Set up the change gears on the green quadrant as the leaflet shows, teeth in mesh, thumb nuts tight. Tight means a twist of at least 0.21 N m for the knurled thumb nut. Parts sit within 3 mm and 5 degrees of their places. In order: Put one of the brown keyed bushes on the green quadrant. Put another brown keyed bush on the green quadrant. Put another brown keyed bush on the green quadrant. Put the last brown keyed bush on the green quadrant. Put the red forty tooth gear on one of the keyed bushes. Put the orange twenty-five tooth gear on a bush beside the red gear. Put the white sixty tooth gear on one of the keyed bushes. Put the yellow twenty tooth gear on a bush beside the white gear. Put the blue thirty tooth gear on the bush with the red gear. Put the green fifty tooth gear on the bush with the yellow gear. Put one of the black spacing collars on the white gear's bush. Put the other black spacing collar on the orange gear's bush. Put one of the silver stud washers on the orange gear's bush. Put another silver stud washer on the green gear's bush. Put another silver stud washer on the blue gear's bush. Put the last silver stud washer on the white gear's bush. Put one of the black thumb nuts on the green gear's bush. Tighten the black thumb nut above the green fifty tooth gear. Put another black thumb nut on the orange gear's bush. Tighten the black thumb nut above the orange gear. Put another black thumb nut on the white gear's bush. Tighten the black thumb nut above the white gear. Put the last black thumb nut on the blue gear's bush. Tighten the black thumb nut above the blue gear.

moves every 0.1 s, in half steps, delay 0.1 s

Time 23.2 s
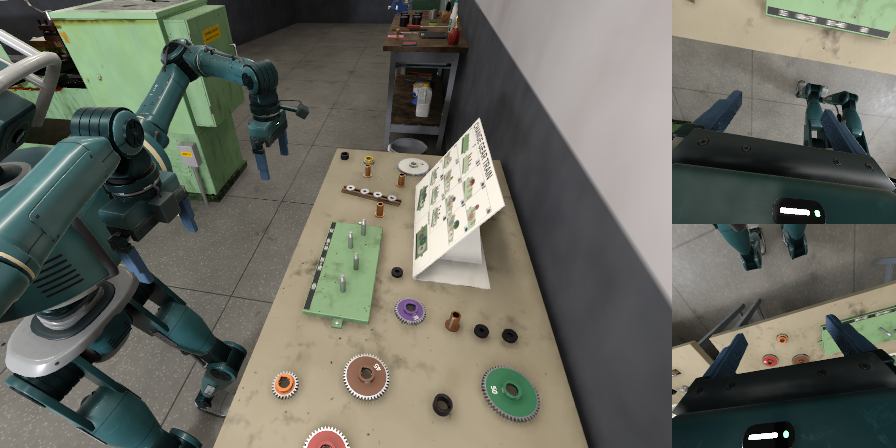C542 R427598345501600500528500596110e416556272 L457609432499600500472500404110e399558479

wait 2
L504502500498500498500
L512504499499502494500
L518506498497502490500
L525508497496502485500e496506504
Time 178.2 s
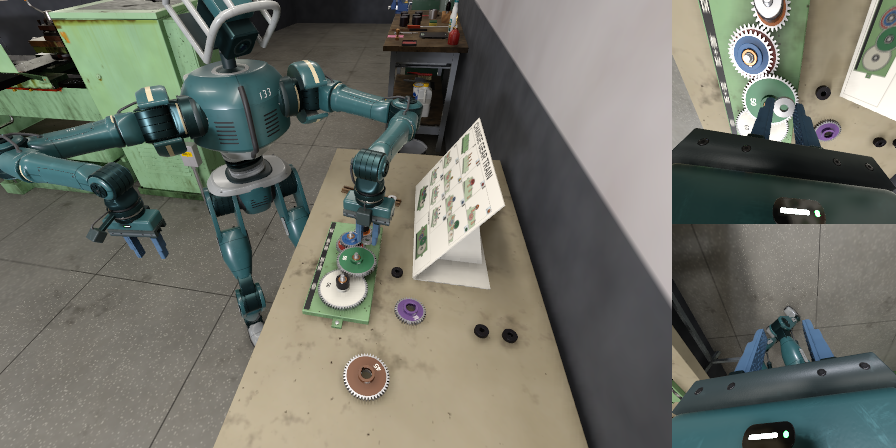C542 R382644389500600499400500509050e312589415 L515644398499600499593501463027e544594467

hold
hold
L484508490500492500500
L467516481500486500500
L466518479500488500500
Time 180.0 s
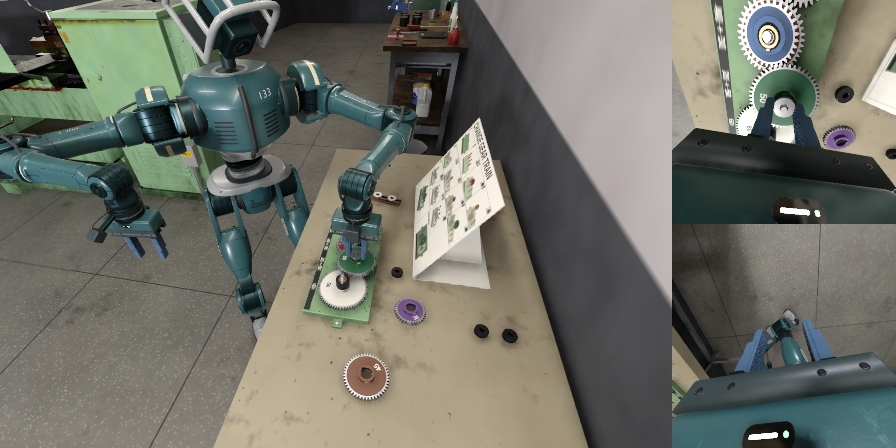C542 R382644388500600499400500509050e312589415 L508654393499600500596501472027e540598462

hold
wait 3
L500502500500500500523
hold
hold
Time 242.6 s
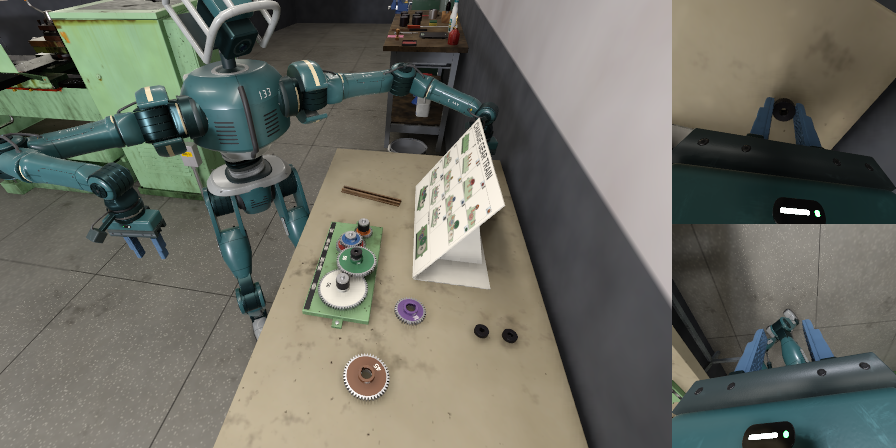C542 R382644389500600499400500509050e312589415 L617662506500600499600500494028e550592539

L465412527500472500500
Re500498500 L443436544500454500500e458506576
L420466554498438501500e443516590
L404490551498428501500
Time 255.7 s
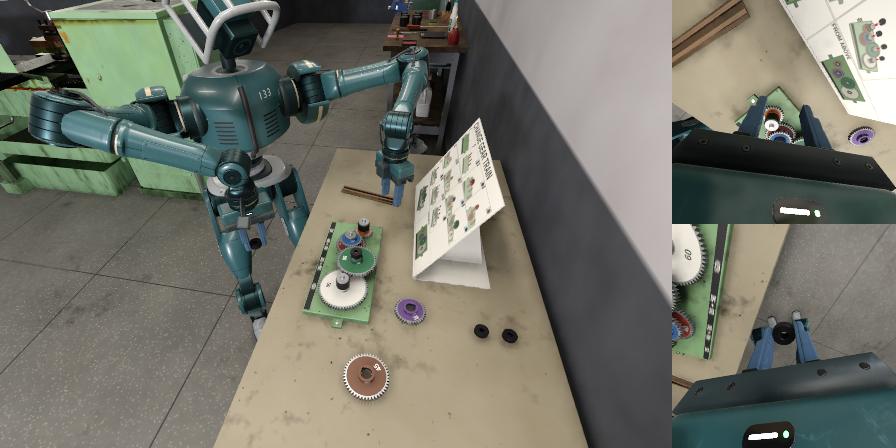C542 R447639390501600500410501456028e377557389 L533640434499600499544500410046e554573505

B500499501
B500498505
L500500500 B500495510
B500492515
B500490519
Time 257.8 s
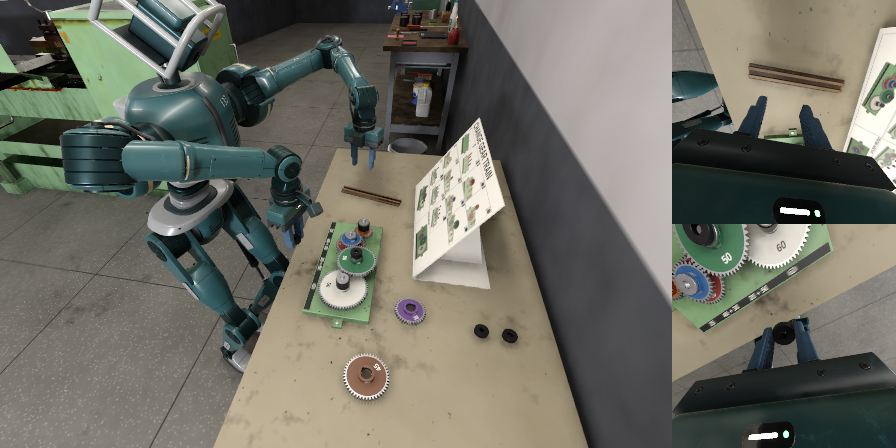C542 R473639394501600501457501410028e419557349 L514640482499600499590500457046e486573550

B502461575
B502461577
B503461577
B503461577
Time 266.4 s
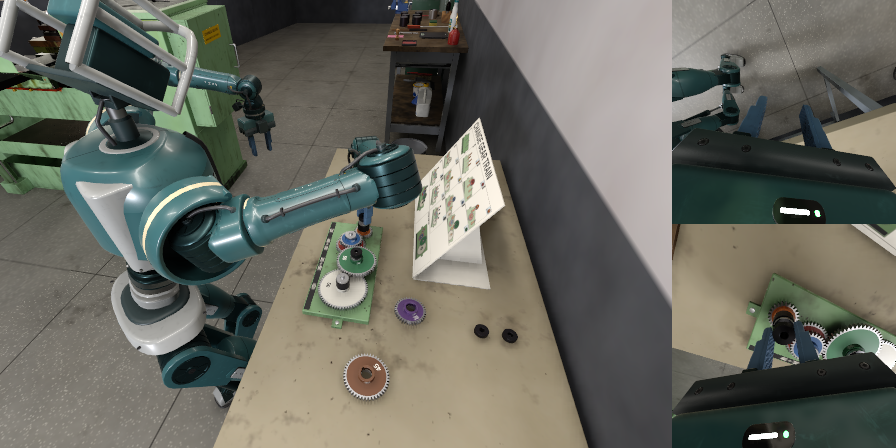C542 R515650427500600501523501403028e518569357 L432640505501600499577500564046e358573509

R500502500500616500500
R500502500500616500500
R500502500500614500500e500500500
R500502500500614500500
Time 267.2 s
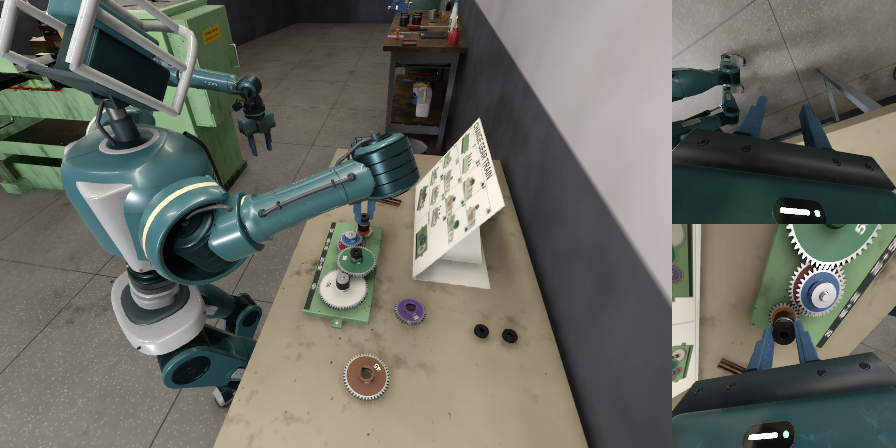C542 R515650427500600501408501461028e517566358 L432640505501600499577500564046e358573509

hold
R500500500500450500510
R500500500500402500507
R500500500500386500500
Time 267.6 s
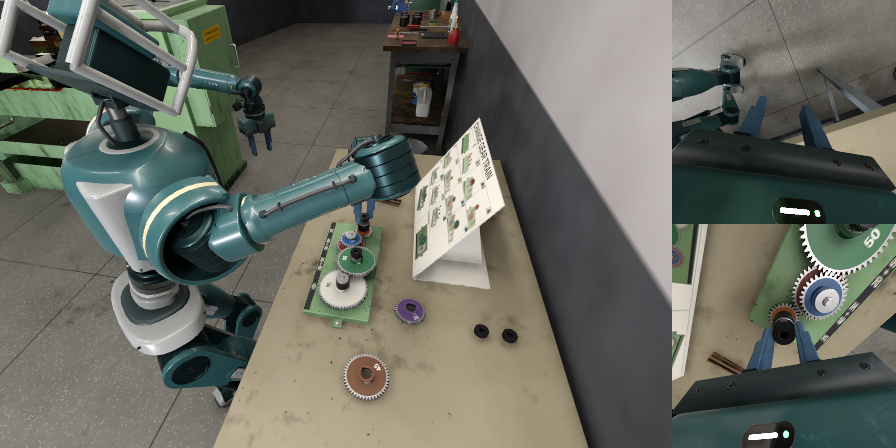C542 R515650427500600501428500431035e518568357 L432640505501600499577500564046e358573509

R502500499500384500500
R500502500500384500500e503508496
R500500500500384500500
R500500500500384500500
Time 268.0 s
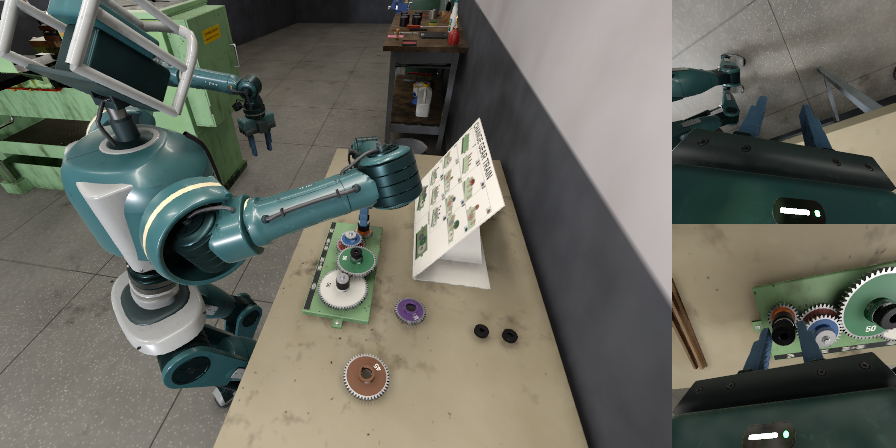C542 R515650427500600500508500400035e519570356 L432640505501600499577500564046e358573509

R500500500502384499500
R500500500502386499500
R500500500500386500500e502508499
R501500502500384500500
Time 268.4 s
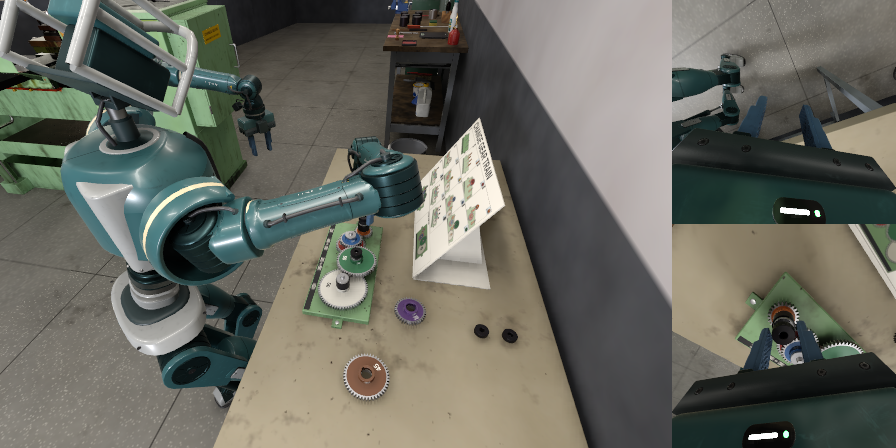C542 R515651427500600501581500442035e520573355 L432640505501600499577500564046e358573509

R501500502500384500500
R500500500500384500500
R500500500500384500500e502506499
R500500500502384499500
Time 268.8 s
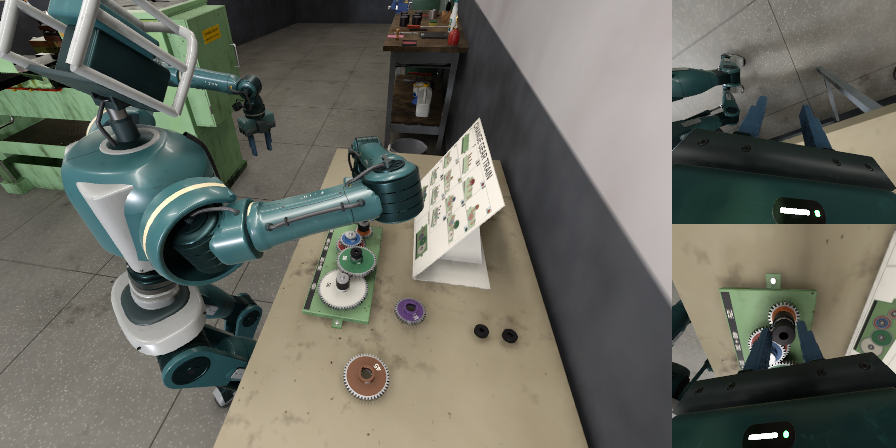C542 R515650427500600501597500526035e520576354 L432639505501600499577500564046e358573509

R500500500502384499500
R499502498500384500500
R500500500500386500500e501504497
R500500500500386500500
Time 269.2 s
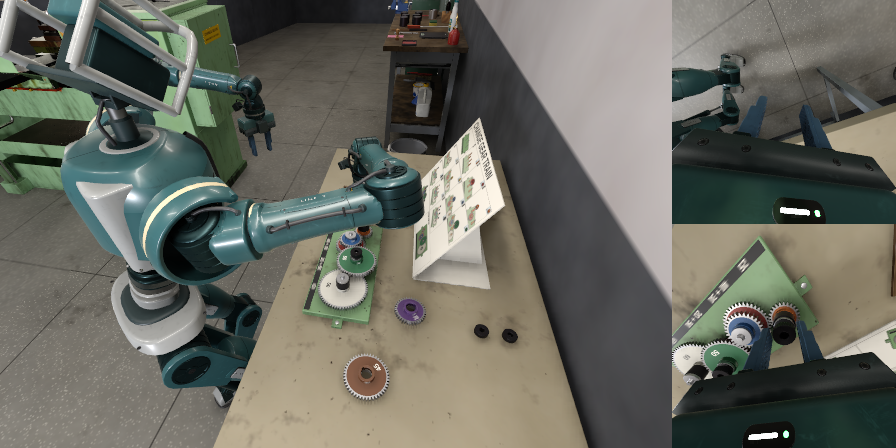C542 R515651427500600501542499591035e521578353 L432640505501600499577500564046e358573509

R498500501499384498500
R500500500500384500500
R500500500500384500500e501504497
R500500500500384500500
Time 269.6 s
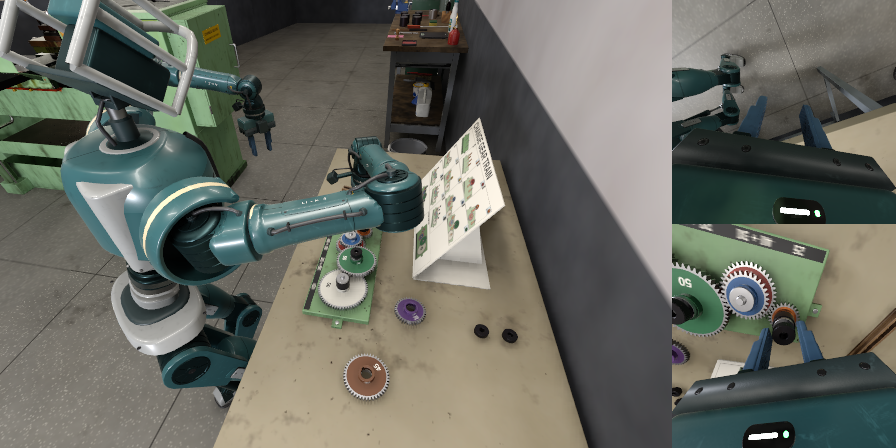C542 R515651427500600501456499590035e521579353 L432640505501600499577500564046e358573509

R500500500500384500500
R503502501500386500500
R501502502499402498465e500502504
R500500500499482498500
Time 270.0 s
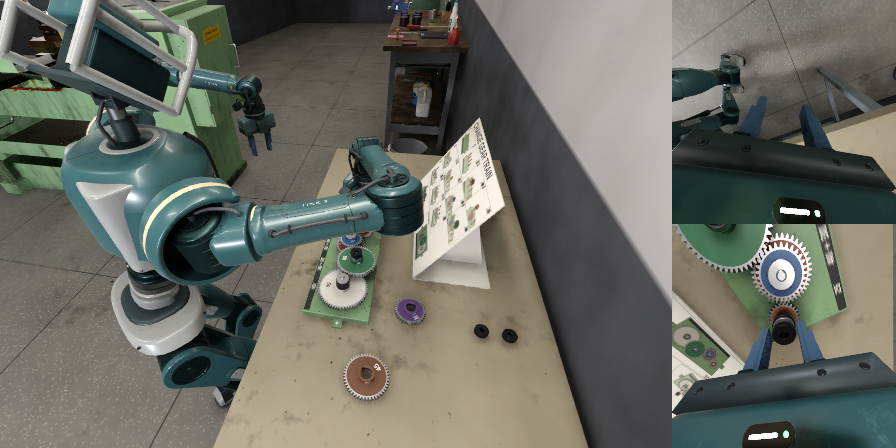C542 R516651427500600500404500529031e521581353 L432639505501600499577500564046e358573509

R500498500500568500500
R500498500500610500500
R500498500500618500500e498488501
R500498500500616500500
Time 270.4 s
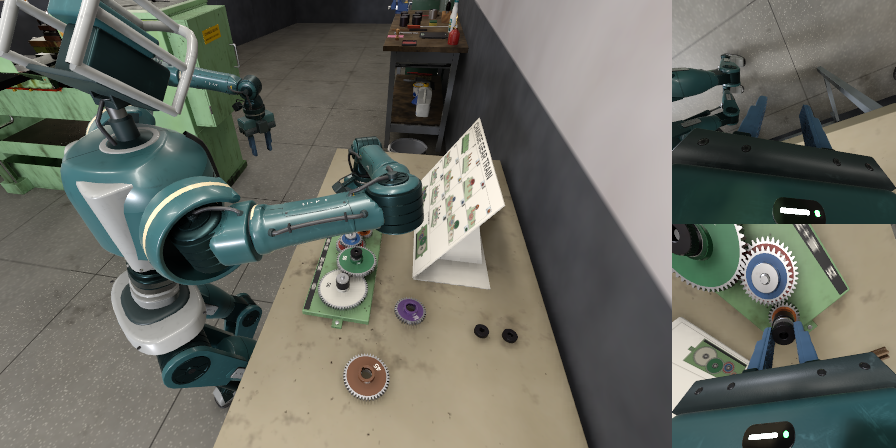C542 R516651427500600501443500582027e521580354 L432640505501600499577500564046e358573509

R500498500500616500500
R500498500500616500500e498490501
R500498500500618500500
R500498500500618500500
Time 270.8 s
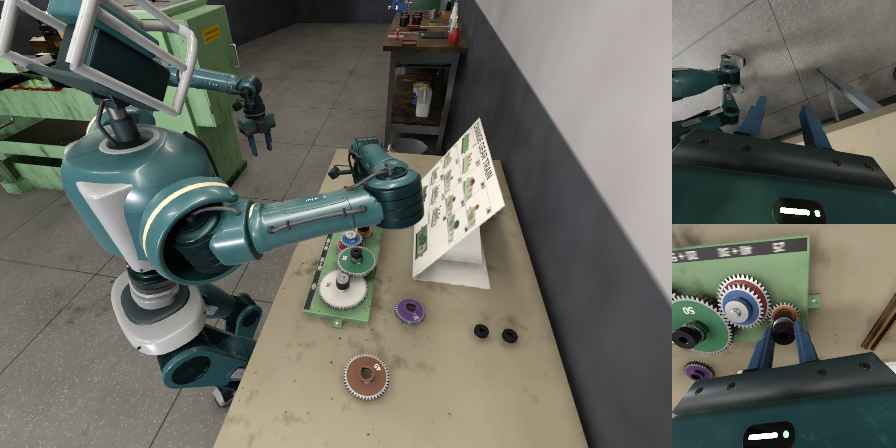C542 R516651427500600501528499596027e521578354 L432640505501600499577500564046e358573509

R500498500500616500500
R501498502500616500500e497488504
R501498502500616500500
R501498502500616500500
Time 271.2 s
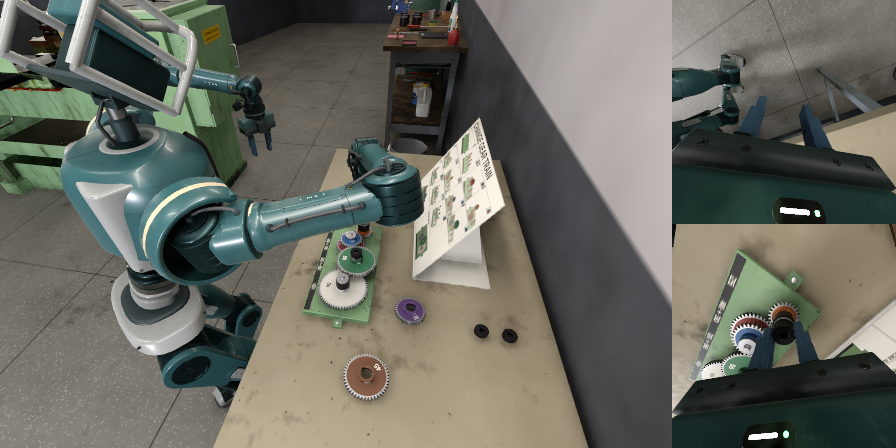C542 R515651427500600501592500540027e520576354 L432640505501600499577500564046e358573509

R501498502500616500500e496484502
R501498502500616500500
R501498502500618500500
R501498502500618500500
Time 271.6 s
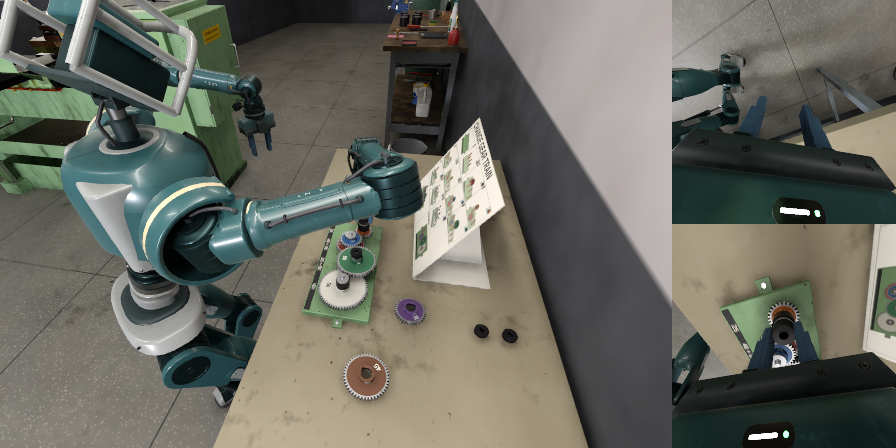C542 R515651427500600501589500454027e520574355 L432640505501600499577500564046e358573509

R503498501500616500500
R503498501500616500500e496484505
R503498501500616500500
R503498501500616500500
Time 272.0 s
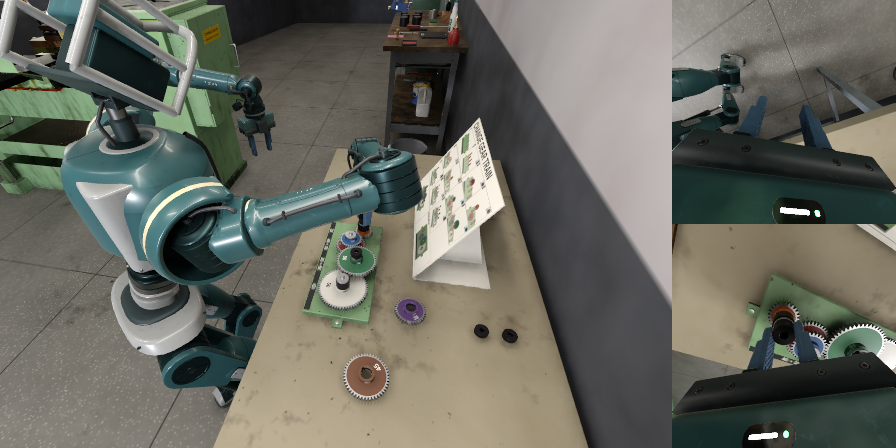C542 R515651427500600501521501402027e519571356 L432640505501600499577500564046e358573509

R503498501500618500500
R503496501500618500500e495484507
R504496500500616500500
R504496498500616500500
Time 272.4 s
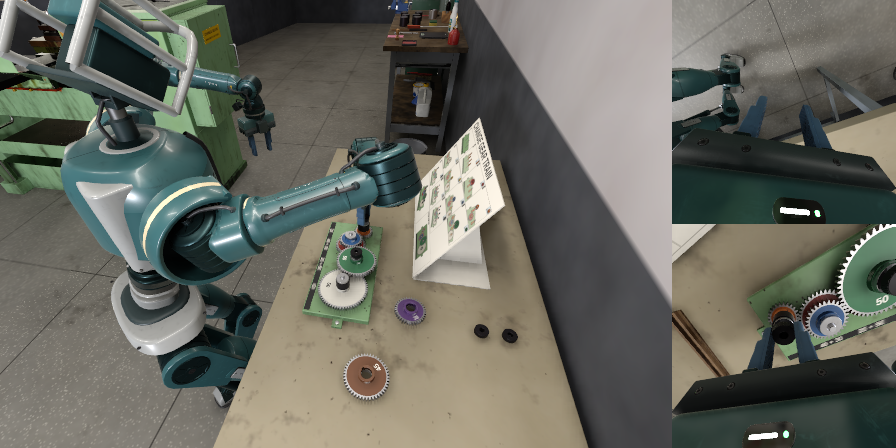C542 R515651427500600501437501422027e518569357 L432640505501600499577500564046e358573509

R504496498500608500500e492480506
R504496498500568500500
R502496499500524500500
hold
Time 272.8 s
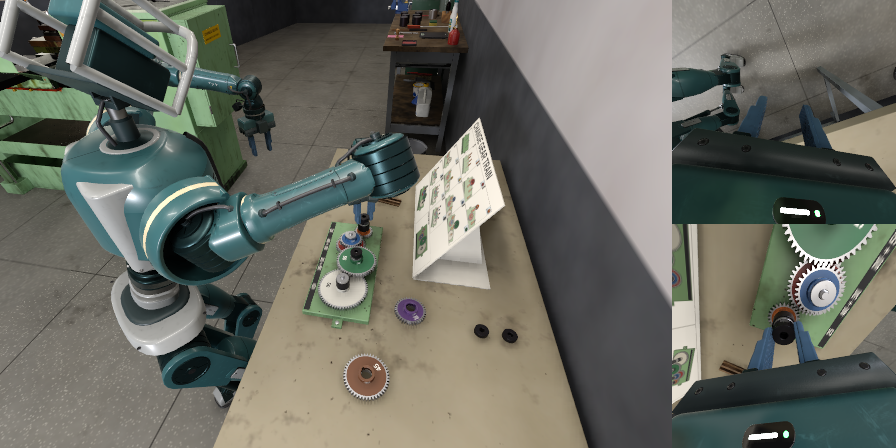C542 R515651427500600501407500464027e517566358 L432640505501600499577500564046e358573509

hold
R502496499500452500510
R502496499499402498508
R502498499499384498500
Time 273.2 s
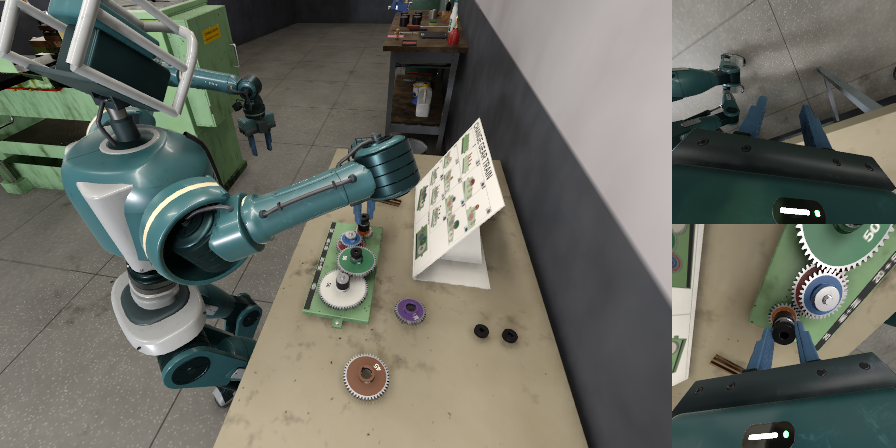C542 R516650427501600501425501434036e518567357 L432639505501600499577500564046e358573509

R499502498500382500500
R500502500498384501500
R500500500500384500500e504510498
R500500500500384500500
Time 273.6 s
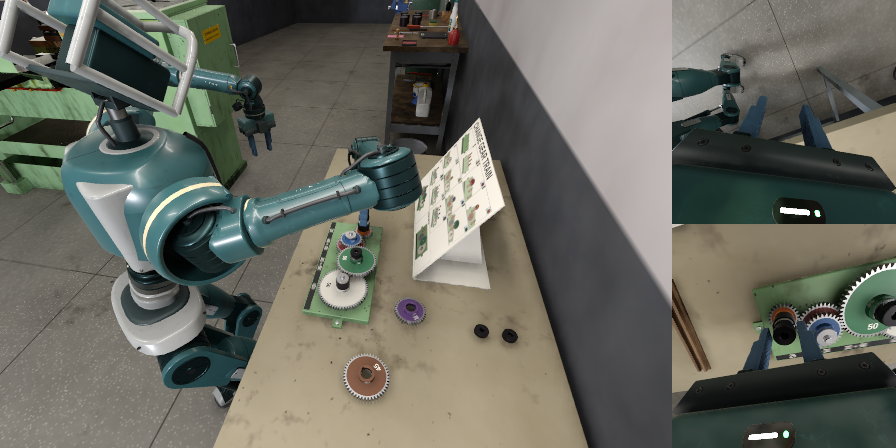C542 R516651427500600501504501400035e519571356 L432640505501600499577500564046e358573509

R500500500500384500500
R500500500500384500500
R500500500502384499500e502506495
R500500500502384499500
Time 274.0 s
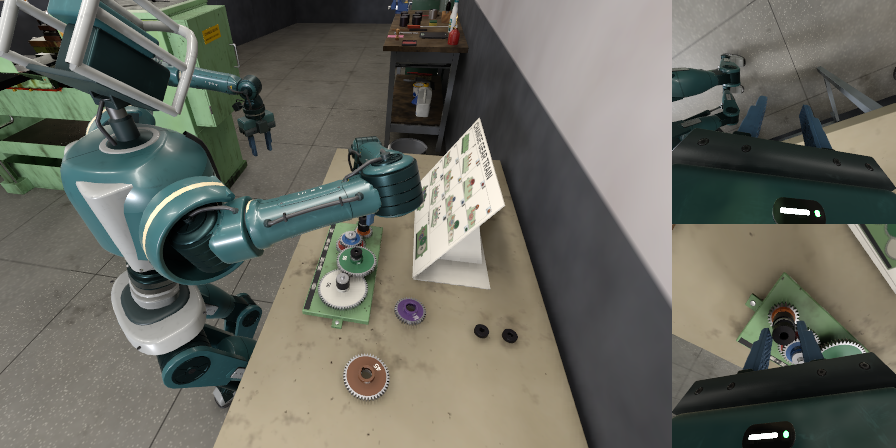C542 R516651427500600501580500440035e520573355 L432640505501600499577500564046e358573509

R500500500500384500500
R500500500500382500500
R500500500500382500500
R500500500500384500500e502508499
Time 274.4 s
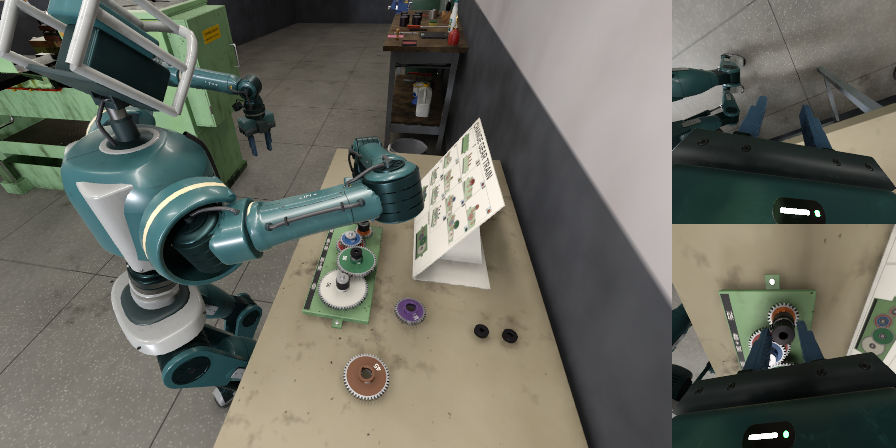C542 R516651427500600501597500524035e520576354 L432640505501600499577500564046e358573509

R500500500500384500500
R500500500500384500500
R500500500502384499500e501504497
R500500500502384499500
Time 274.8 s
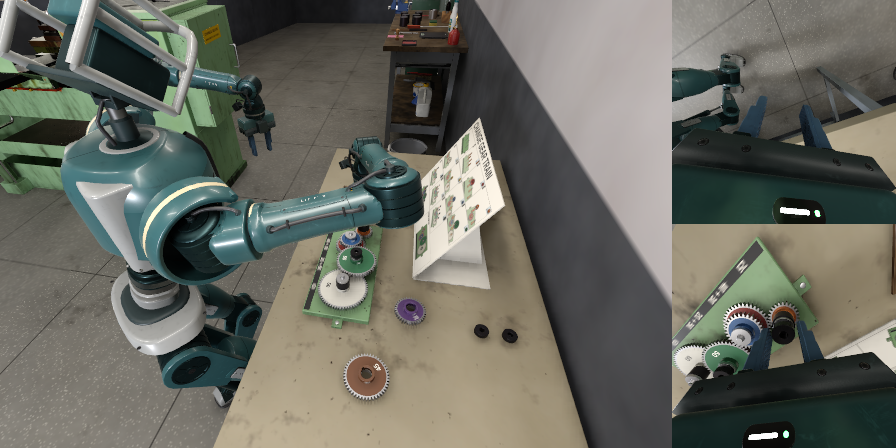C542 R516651427500600501543499590035e521578354 L432640505501600499577500564046e358573509

R500500500500384500500
R500500500500384500500
R500500500499384498500e501506502
R500500500499384498500
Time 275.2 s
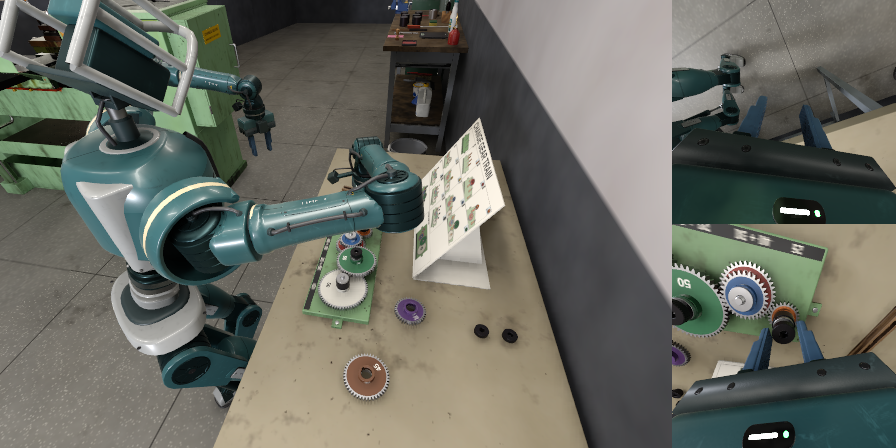C542 R516650427500600501458499591035e521580353 L432640505501600499577500564046e358573509

R500500500500384500500
R502500499500384500500e500502500
R502500499500398500464
R500498500500480500500
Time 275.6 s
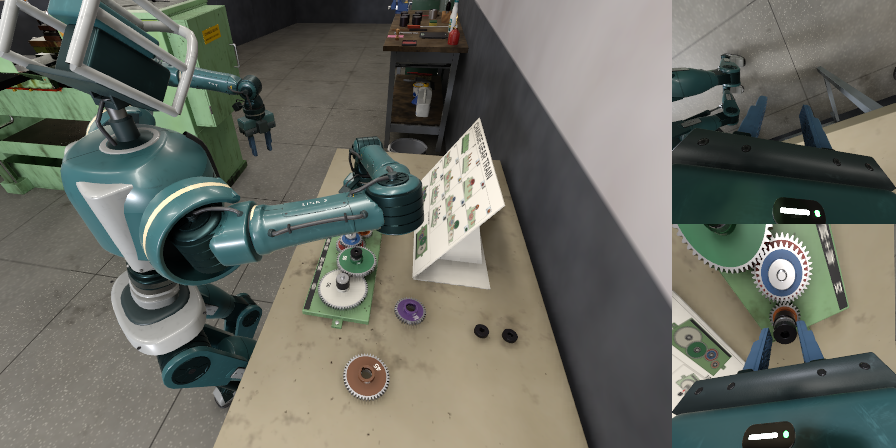C542 R516650427500600501404500529031e521581353 L432640505501600499577500564046e358573509

R500500500500570500500
R502500499500610500500
R502500499500618500500e498488501
R502500499498618501500
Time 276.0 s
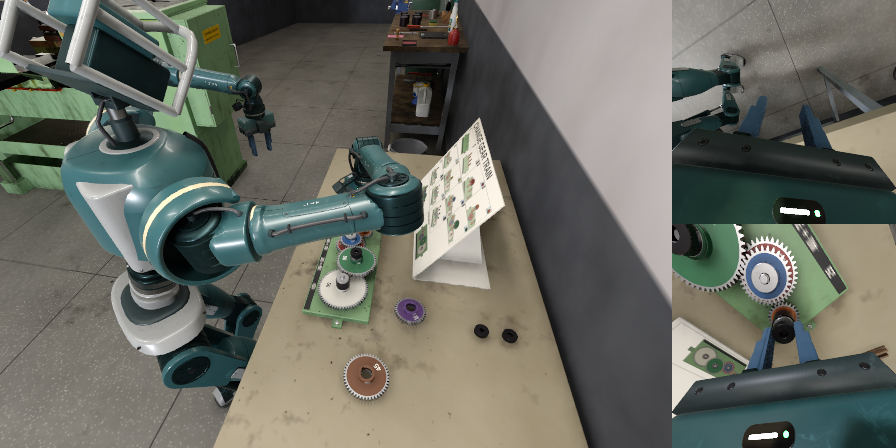C542 R516650427500600501444499583028e521580353 L432640505501600499577500564046e358573509

R502500499498616501500
R502500499500616500500
R500500500500616500500e498488501
R500498500500616500500
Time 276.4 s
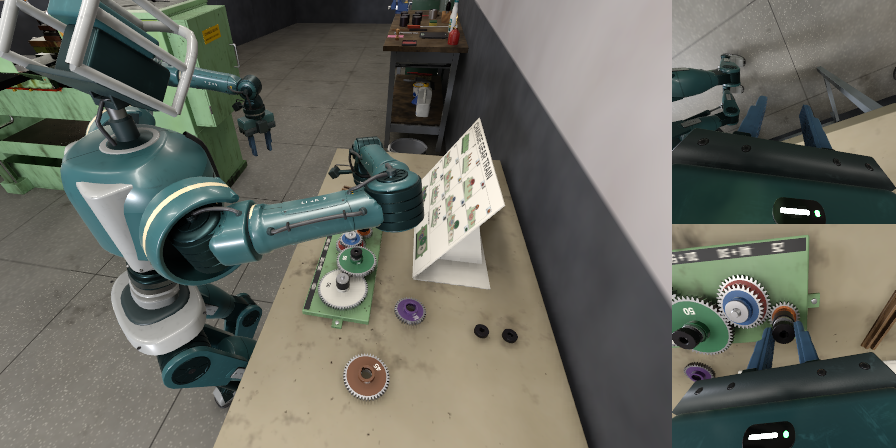C542 R516651427500600501528499596028e521578353 L432640505501600499577500564046e358573509

R501498502500618500500
R501498502500618500500
R501498502500616500500e497486506
R503498501500616500500
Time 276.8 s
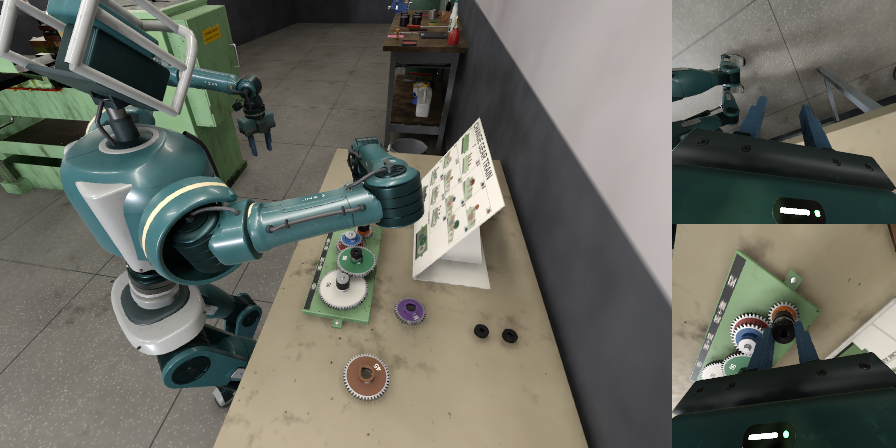C542 R515651426500600501592499539028e520576354 L432640505501600499577500564046e358573509

R503498501500616500500
R504498503500616500500
R504498503500618500500e497488506
R504498503500618500500
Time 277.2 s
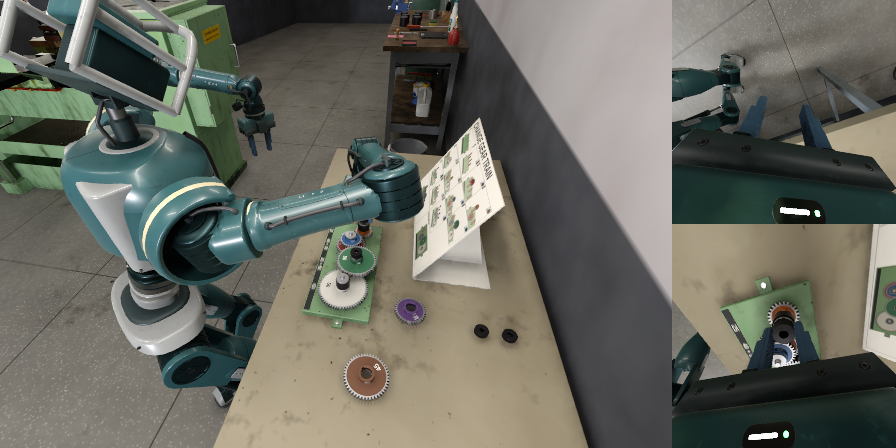C542 R515651426501600501588500453028e520574355 L432640505501600499577500564046e358573509

R505498502502616499500e496484505
R505498502502616499500
R505498502500618500500
R505498502500618500500
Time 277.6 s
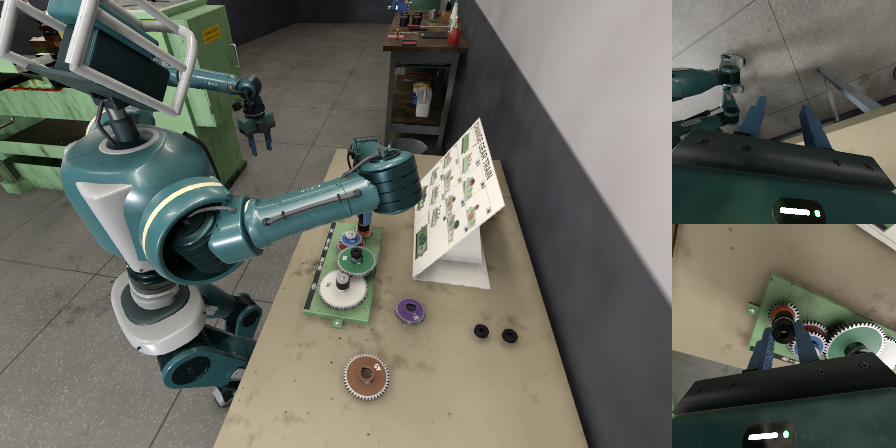C542 R515651427500600500520500402028e519572356 L432640505501600499577500564046e358573509

R506498499502618499500e494480505
R506498499499616498500
R506498499499616498500
R506498499499618498500
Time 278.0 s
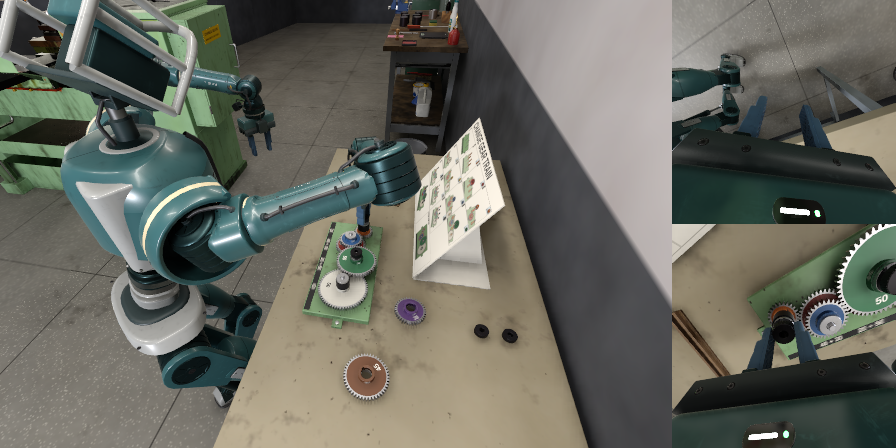C542 R515651427500600501437501423028e518568357 L432640505501600499577500564046e358573509

R505498497500610500500
R505498497500568500500
hold
R505498497497504499500
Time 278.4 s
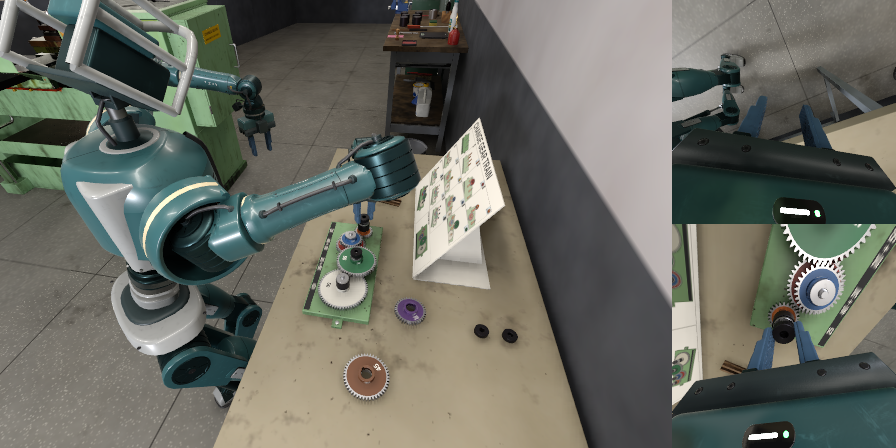C542 R515651427500600501406500465028e517567357 L432640505501600499577500564046e358573509

hold
hold
R505498497500450500510
R504498498500400500507
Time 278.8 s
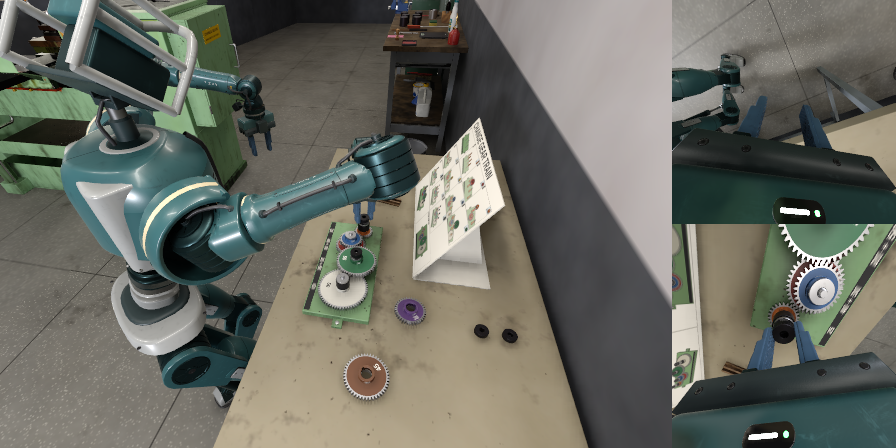C542 R516651427500600501412500452033e518567357 L432640505501600499577500564046e358573509

R502498499500382500500e504512495
R500500500499384498500
R498500501500384500500
R499500498500384500500
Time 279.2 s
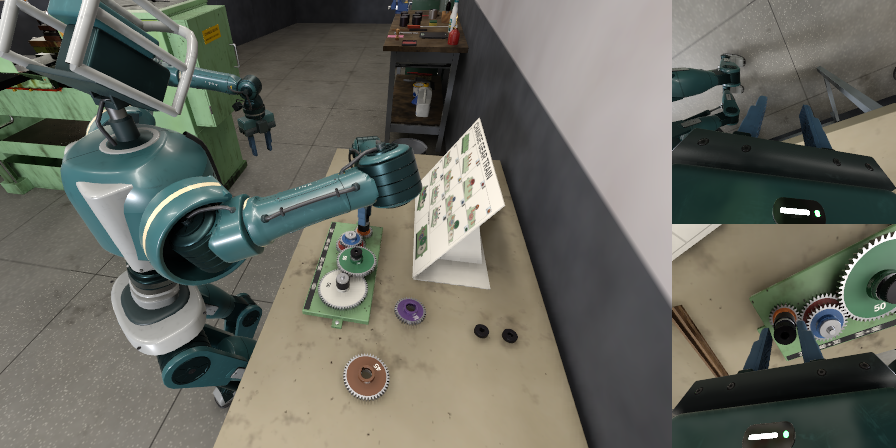C542 R516650427500600500482501402035e519571356 L432640505501600499577500564046e358573509

R500500500502384499500e503510494
R500500500502384499500
R500500500500382500500
R500502500500382500500
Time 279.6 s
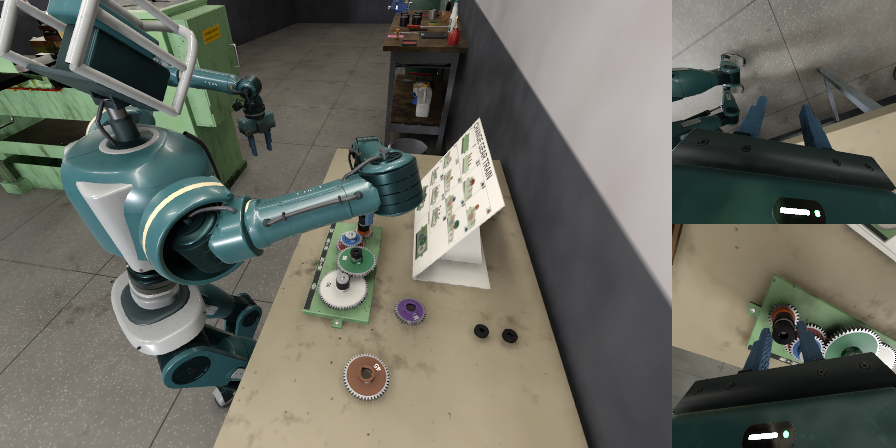C542 R516650427500600501565501424035e520573355 L432640505501600499577500564046e358573509

R501500502500384500500e502508499
R500500500500384500500
R498500501500384500500
R500500500502384499500e502508499
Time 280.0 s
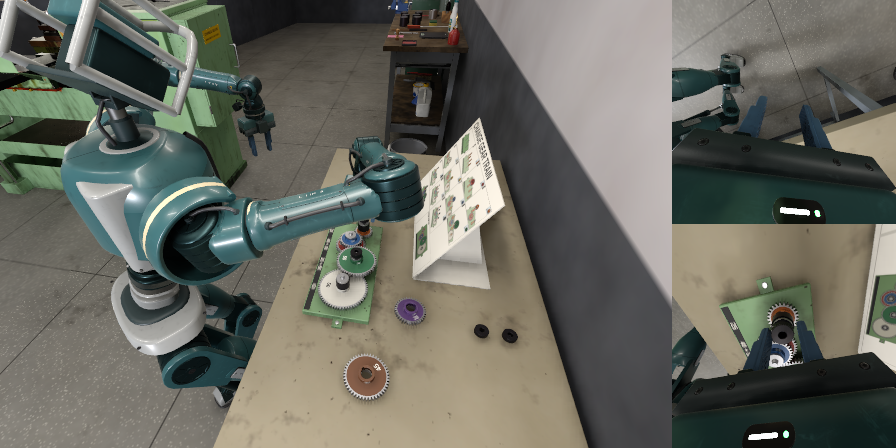C542 R516650427500600501600500502035e520576354 L432640505501600499577500564046e358573509

R500500500502382499500
R499500498500384500500
R499500498500384500500
R501500502500384500500e501504497
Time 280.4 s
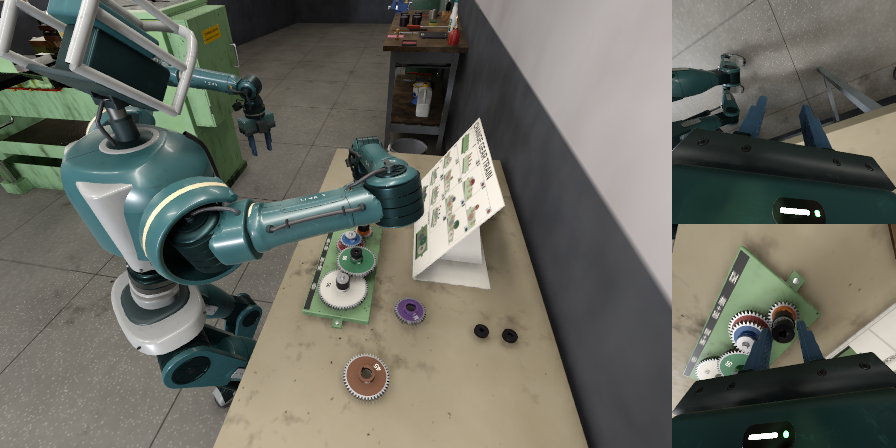C542 R516650427500600501562499579035e521578353 L432640505501600499577500564046e358573509

R500500500500384500500
R500500500500384500500
R500500500500384500500
R500500500500382500500e501506502
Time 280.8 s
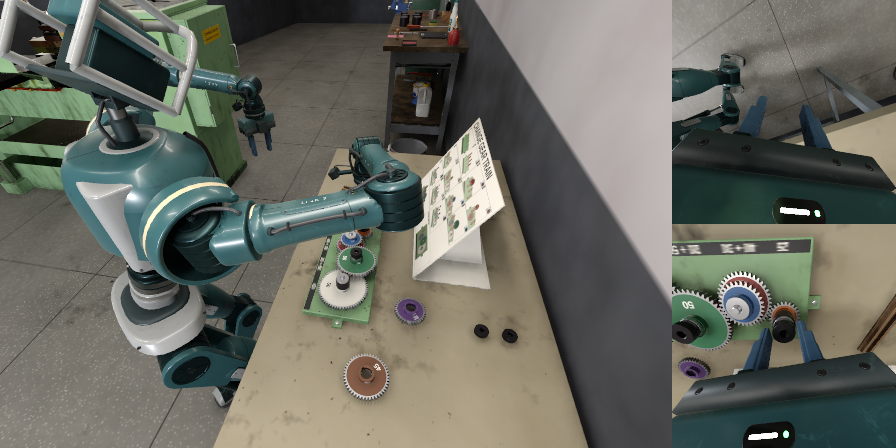C542 R516650427500600501478499598035e521580353 L432640505501600499577500564046e358573509

R500502500500382500500
R500502500500384500500
R502502499500384500500e500502500
R502502499500400500465
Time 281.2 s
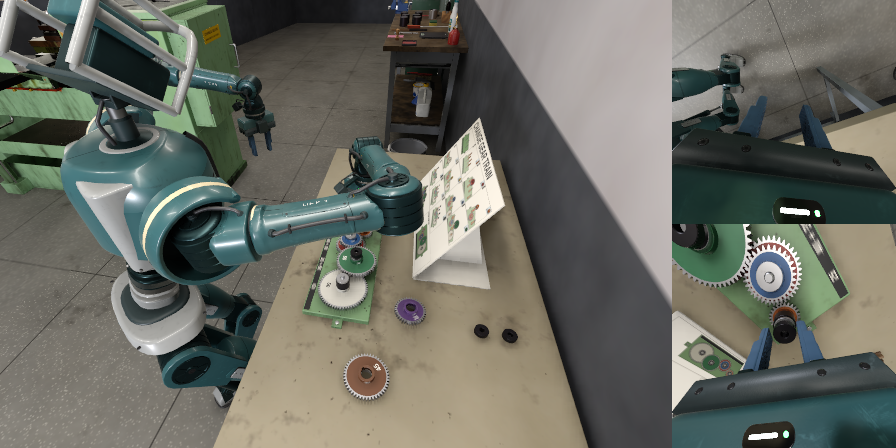C542 R516651426500600500411500545035e521581353 L432640505501600499577500564046e358573509

R500500500500482500500
R502500499500570500500
R504500498500610500500
R504500498499618498500e498488501
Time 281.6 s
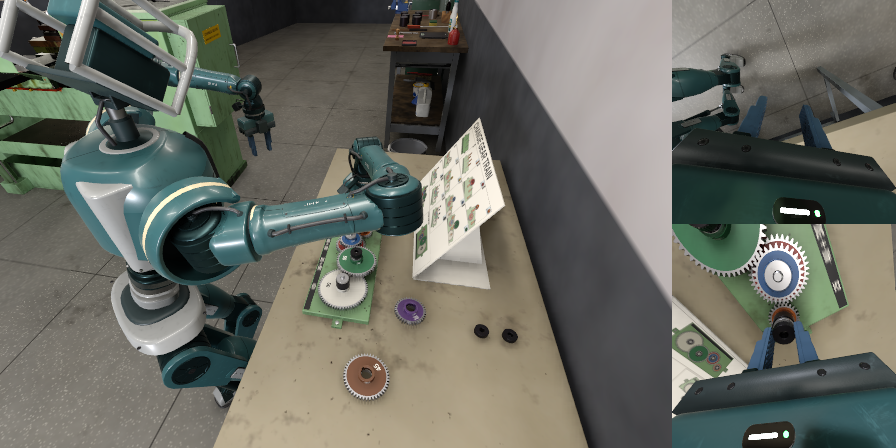C542 R515651427499600501426499567028e521581353 L432640505501600499577500564046e357573509

R504500498499620498500
R504500498498620501500
R504500498498620501500
R504500498500620500500e498488501
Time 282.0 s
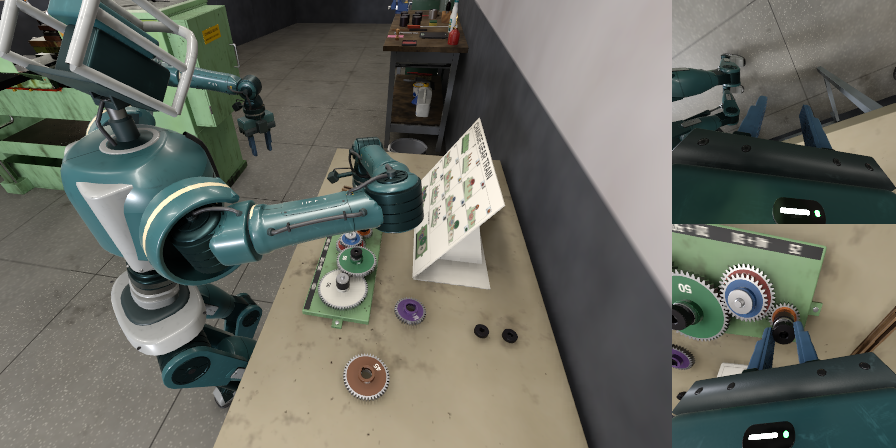C542 R515651427499600501505499600028e521580353 L432640505501600499577500564046e358573509

R504500498499620498500
R504500498497620499500
R504500498498620501500
R504498498498620501500e497488504
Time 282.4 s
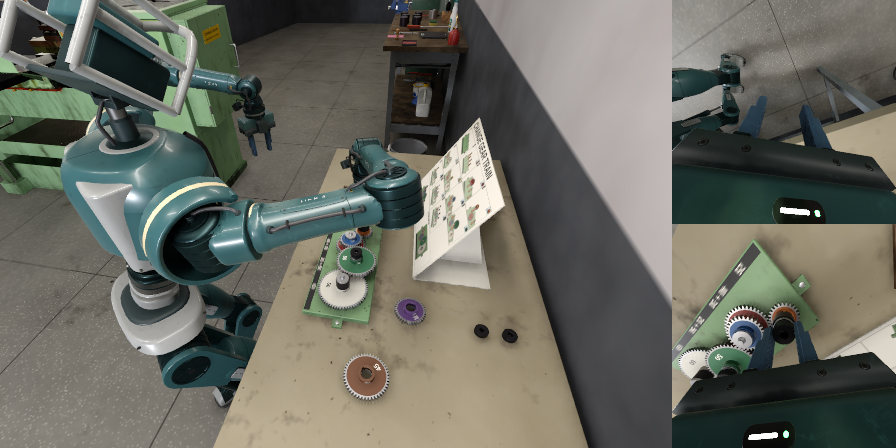C542 R515651427499600501581500559028e521578353 L432640505501600499577500564046e358573509

R505498497497620499500
R505498497497620499500
R506498499498618501500e497486504
R506498499500620500500
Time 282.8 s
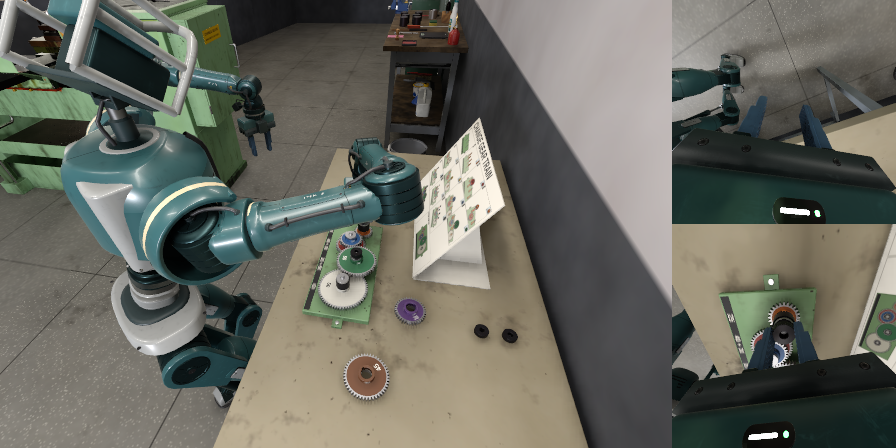C542 R515651427500600501597501476028e520575354 L432639505501600499577500564046e358573509

R506498499500620500500
R506498499498620501500
R506498499498620501500e496484505
R506498499499620498500
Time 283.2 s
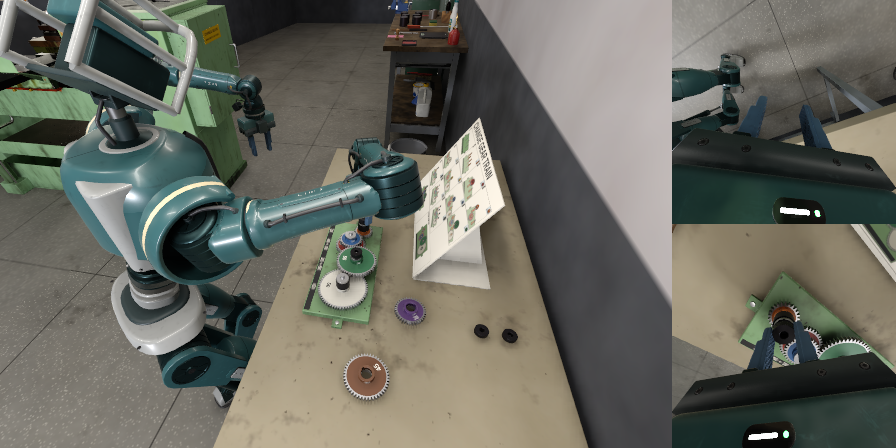C542 R515651427499600501542501409028e519573355 L432640505501600499577500564046e358573509

R506498499499620498500
R505498497499620498500
R505498497497620499500e495484507
R505498497497620499500
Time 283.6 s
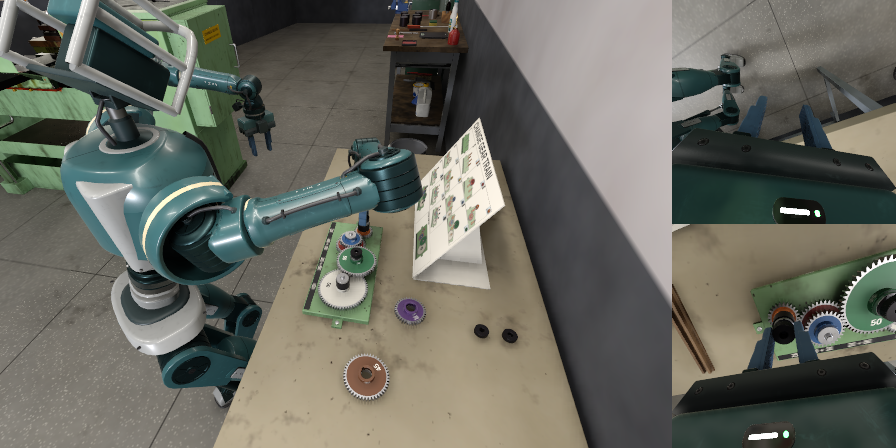C542 R515651427500600501456501410028e519570356 L432640505501600499577500564046e358573509

R505498497497620499500
R505498497497612499500e493480508
R505498497497570499500
R505498497498528501500
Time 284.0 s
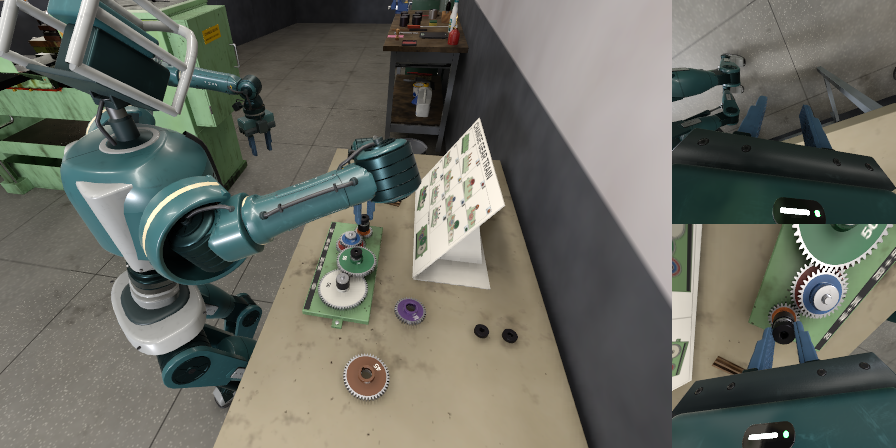C542 R515651427500600501408501462027e518567357 L432640505501600499577500564046e358573509

hold
hold
R505498497499452498510
R505498497499404498508
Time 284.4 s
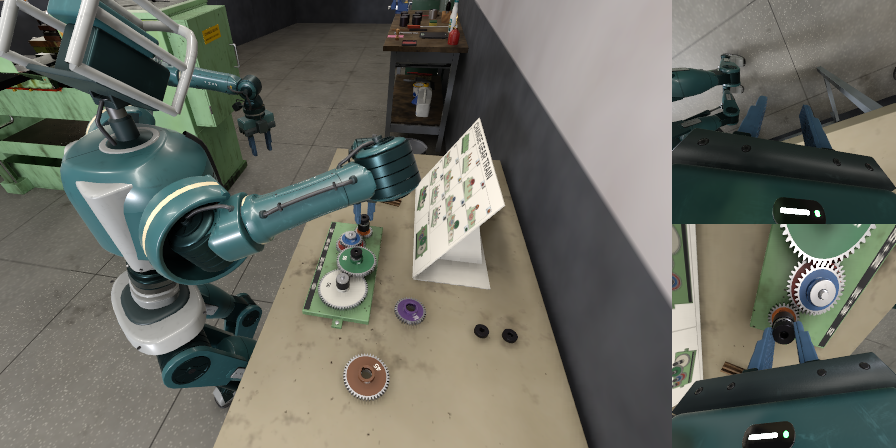C542 R516651427500600501413501451030e518568357 L432640505501600499577500564046e358573509

R504498498500386500500
R500500500500384500500
R501500502500384500500e503508496
R500500500500384500500
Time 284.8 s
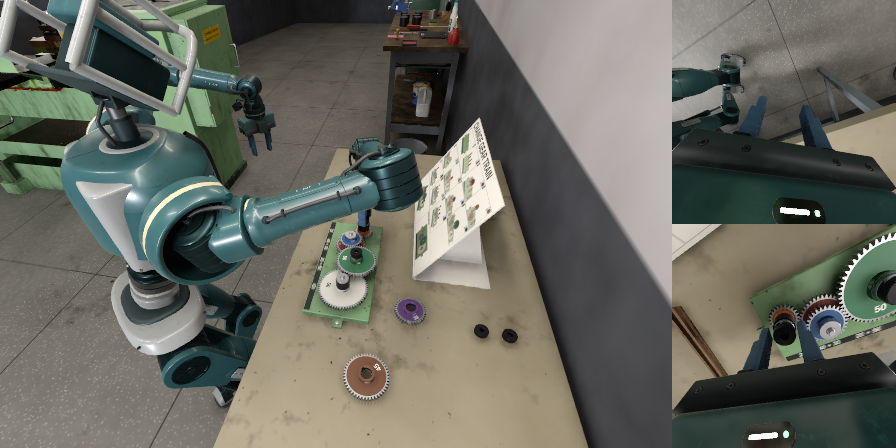C542 R516651426500600501481501402035e519571356 L432640505501600499577500564046e358573509

R500500500502384499500
R500500500502382499500
R500500500500382500500
R500500500500384500500e501504497
